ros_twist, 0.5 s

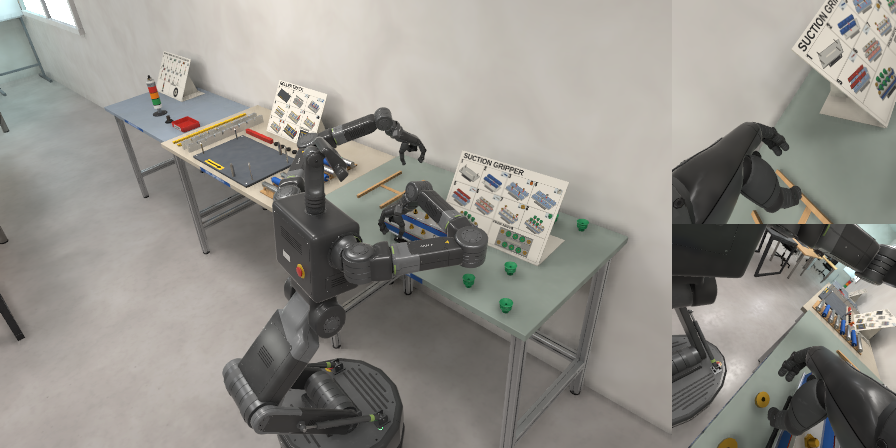R 337 26 942, -1 -1 -100, -35 94 0, 46, tips 15 16 124, 24 77 125, 7 78 125, -10 40 66, -22 39 60. L 617 264 1043, 0 0 -100, -94 33 0, 53, tips 15 -13 124, 23 -81 125, 7 -81 125, -10 -40 66, -21 -39 59. Base. Camera -577 -1288 2066, 39 74 -55, 85 -52 -11

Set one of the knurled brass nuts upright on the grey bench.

right_twist: {linear: {x: -0.002, y: 0.001, z: -0.083}, angular: {x: 0.00, y: 0.01, z: 0.53}}
right_gripper: {position: 0.046}
right_thumb: {thumb_x: 0.000, thumb_y: 0.000, thumb_z: 0.000}
right_index: {index_x: 0.000, index_y: 0.000, index_z: 0.000}
right_middle: {middle_x: 0.000, middle_y: 0.000, middle_z: 0.000}
right_ring: {ring_x: 0.000, ring_y: 0.000, ring_z: 0.000}
right_little: {little_x: 0.000, little_y: 0.000, little_z: 0.000}
left_twist: {linear: {x: 0.000, y: 0.001, z: 0.000}, angular: {x: 0.00, y: 0.00, z: 0.00}}
left_gripper: {position: 0.053}
left_thumb: {thumb_x: 0.000, thumb_y: 0.000, thumb_z: 0.000}
left_index: {index_x: 0.000, index_y: 0.000, index_z: 0.000}
left_middle: {middle_x: 0.000, middle_y: 0.000, middle_z: 0.000}
left_ring: {ring_x: 0.000, ring_y: 0.000, ring_z: 0.000}
left_little: {little_x: 0.000, little_y: 0.000, little_z: 0.000}
cmd_vel: {linear: {x: 0.000, y: 0.000}, angular: {z: 0.000}}
